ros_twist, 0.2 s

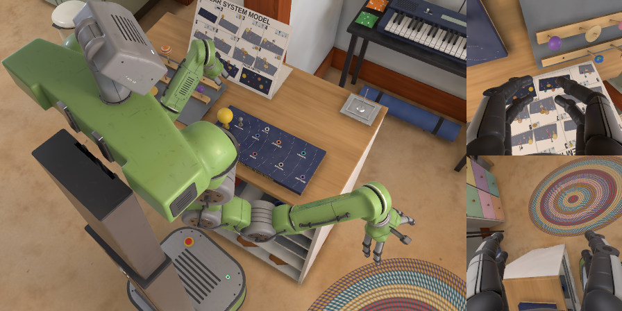R 378 -574 1076, 26 -33 -91, -95 6 -29, 126, tips 18 -74 147, 18 74 147, -18 74 147, -18 -74 147. L 537 255 1016, 39 24 -89, 0 97 26, 37, tips 18 27 146, 18 -26 147, -18 -27 147, -18 26 147. Base. Camera -215 -575 2260, 36 37 -85, 67 -74 -3

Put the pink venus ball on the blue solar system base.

right_twist: {linear: {x: 0.000, y: 0.002, z: 0.001}, angular: {x: 0.00, y: 0.00, z: 0.00}}
right_gripper: {position: 0.126}
right_thumb: {thumb_x: 0.000, thumb_y: 0.000, thumb_z: 0.000}
right_index: {index_x: 0.000, index_y: 0.000, index_z: 0.000}
right_middle: {middle_x: 0.000, middle_y: 0.000, middle_z: 0.000}
right_ring: {ring_x: 0.000, ring_y: 0.000, ring_z: 0.000}
left_twist: {linear: {x: -0.058, y: 0.198, z: 0.002}, angular: {x: -0.26, y: -0.19, z: 0.57}}
left_gripper: {position: 0.037}
left_thumb: {thumb_x: 0.000, thumb_y: 0.000, thumb_z: 0.000}
left_index: {index_x: 0.000, index_y: 0.000, index_z: 0.000}
left_middle: {middle_x: 0.000, middle_y: 0.000, middle_z: 0.000}
left_ring: {ring_x: 0.000, ring_y: 0.000, ring_z: 0.000}
cmd_vel: {linear: {x: 0.000, y: 0.000}, angular: {z: 0.00}}
